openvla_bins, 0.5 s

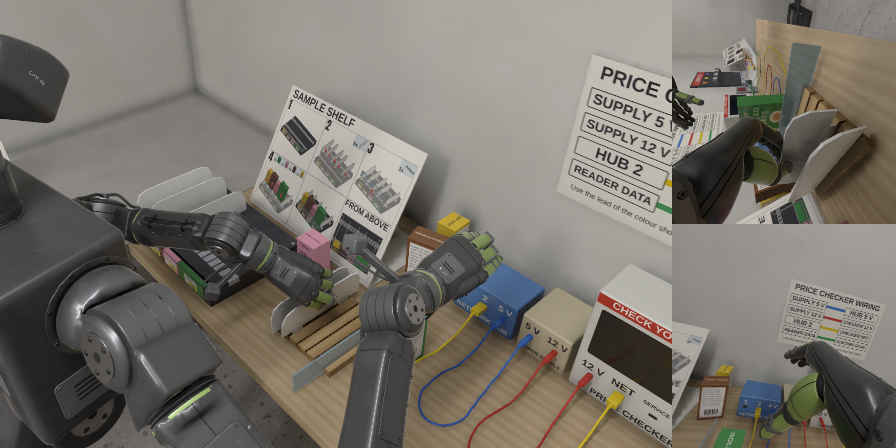R 174 62 950, 19 18 97, 75 -66 -2, 96, tips 15 -12 123, 21 106 124, 4 106 125, -13 107 122, -28 104 102. L -25 132 1162, 51 25 82, -66 -50 56, 0, tips 15 -41 124, 23 -54 125, 6 -54 125, -10 -40 62, -21 -40 56. Base. Camera 887, 0 -80 -61

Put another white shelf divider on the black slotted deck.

128 128 128 128 128 128 255 128 128 128 128 128 128 128 128 128 128 128 128 128 128 128 126 62 81 128 128 128 0 128 128 128 128 128 128 128 128 128 128 127 125 127 127 125 128 128 128
